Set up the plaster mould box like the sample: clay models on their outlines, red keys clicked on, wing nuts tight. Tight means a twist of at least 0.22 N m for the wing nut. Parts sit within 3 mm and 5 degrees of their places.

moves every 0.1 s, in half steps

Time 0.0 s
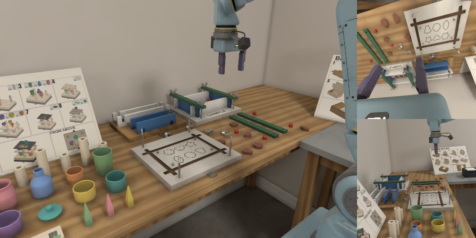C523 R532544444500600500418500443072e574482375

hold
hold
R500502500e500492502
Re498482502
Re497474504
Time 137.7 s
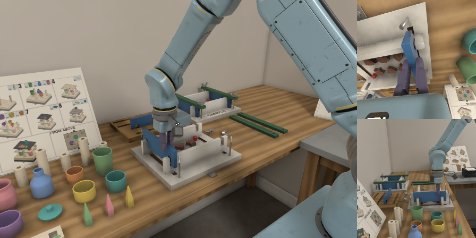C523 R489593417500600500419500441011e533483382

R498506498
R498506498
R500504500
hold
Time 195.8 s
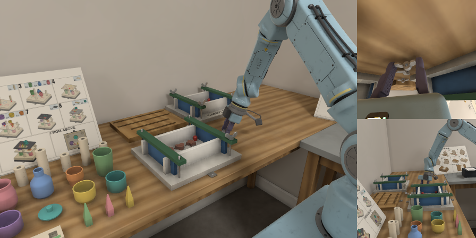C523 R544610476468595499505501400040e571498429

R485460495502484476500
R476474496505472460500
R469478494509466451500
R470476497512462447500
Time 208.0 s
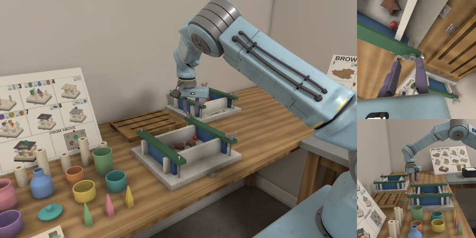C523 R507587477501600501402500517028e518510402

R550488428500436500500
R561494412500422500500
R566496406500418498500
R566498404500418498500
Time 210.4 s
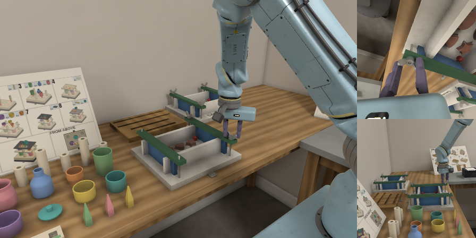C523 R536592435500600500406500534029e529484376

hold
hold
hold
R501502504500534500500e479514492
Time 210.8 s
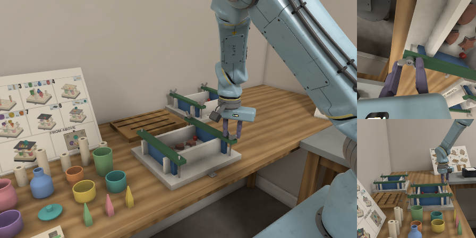C523 R536592435500600500408500540029e528485376

R503502507500562500500
R503502505502546500500
R502500502502516500506
R500500498500492500500
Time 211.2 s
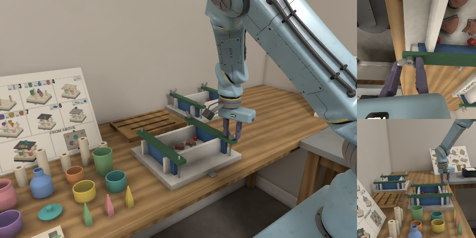C523 R537592436501600501421500561031e524488375

R498498498500480500500
R498480498500484500500
R497462504500492500500
R493460525498484502500
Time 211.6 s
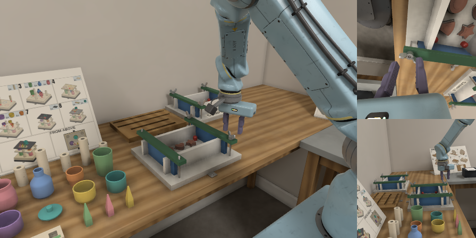C523 R536586437500600500414500551035e527485373

R487476548495470503515
R481504572493454503500e502522569
R476526589491444502500
R473538593489442502500
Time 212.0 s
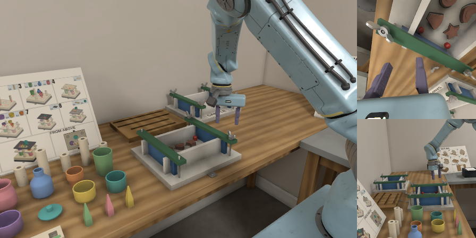C523 R532588454500600494402501517050e528489387

R474536595489440502500
R477536593492442501500
R476538595492440501500
R477542591492442499500
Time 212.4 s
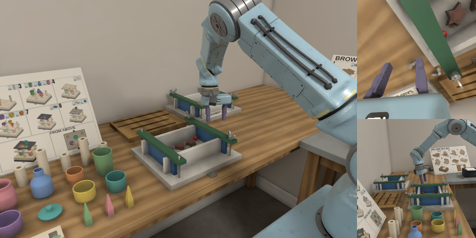C523 R527596474504599487404501472050e530502408

R479544582492448499500e503582574
R486544554494466499500
R493542525498484500500
R497526508
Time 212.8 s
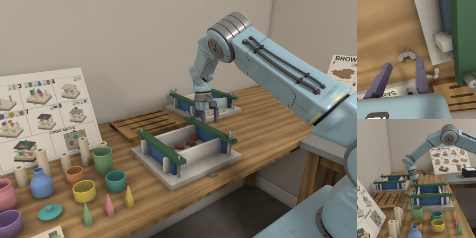C523 R524605484509598484412500452050e530516420

hold
hold
hold
R502512500
R504524501500500498500
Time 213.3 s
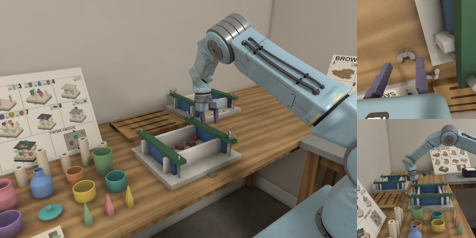C523 R524606484508598485412500452050e530518421

R502530498
R500528498
R502520500
R504514503
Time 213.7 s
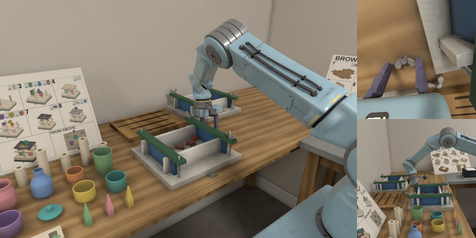C523 R525612484509598485412501452050e529521422

hold
hold
R500500500502500500481
hold
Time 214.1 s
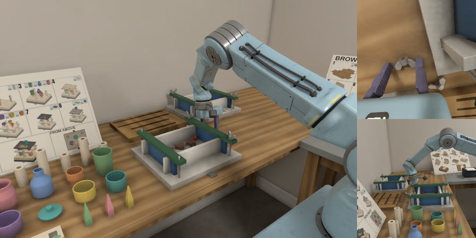C523 R525613485509599485412501452047e529521422

R500500500500500500500
hold
hold
hold
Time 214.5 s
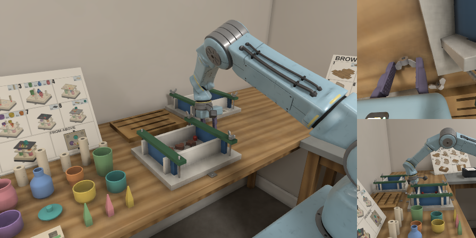C523 R525613485509599485412501452040e529521422

hold
hold
R498478500
R499454496502496502500
R501436486513478508500
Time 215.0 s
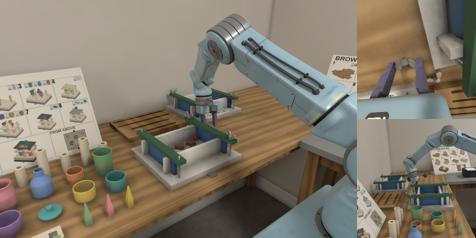C523 R525607484508599487414501449040e530517421

R500436476523460516500
R500448465530446526500
R501466462531440530500
R501478464525444531500e579422482
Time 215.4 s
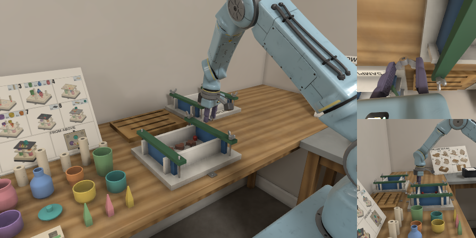C523 R525597476489599508442500419040e540496411

R498480465521448532500
R498482467517452532500
R498480465512452533500
R498480465508454532500
